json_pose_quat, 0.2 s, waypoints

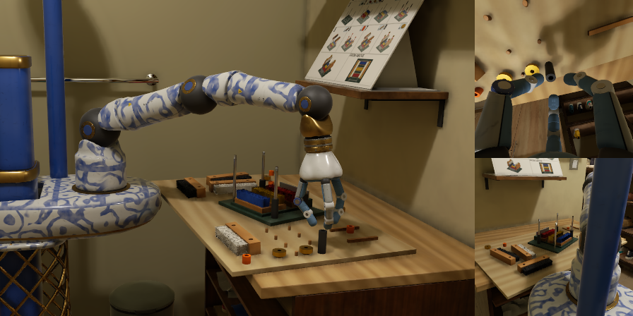R 511 -510 87, 10 -11 -99, 75 -65 15, 36, tips 0 -26 147, 22 13 146, -23 13 146. Base. Camera 25 -1562 445, 26 95 -20, 97 -26 3
{"arm": {"position": [0.511, -0.510, 0.087], "rotation": [0.073, 0.907, 0.415, 0.023], "gripper": 0.036, "thumb": [0.000, -0.026, 0.147], "index": [0.022, 0.013, 0.146], "middle": [-0.023, 0.013, 0.146]}, "base": [0.000, 0.000, 0.000]}

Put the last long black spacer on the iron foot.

{"arm": {"position": [0.510, -0.508, 0.063], "gripper": 0.025, "thumb": [0.000, -0.020, 0.146], "index": [0.016, 0.009, 0.144], "middle": [-0.016, 0.010, 0.144]}}
